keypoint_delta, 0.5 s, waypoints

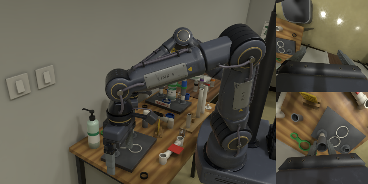R -23 658 1085, 0 100 0, 16 0 -99, 32. L -43 467 557, 0 100 0, -36 0 -93, 110. Base. Camera 791, 1 43 90, 100 -1 0

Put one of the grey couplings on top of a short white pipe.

R500512500502500488498500511 L500500500 B500500500
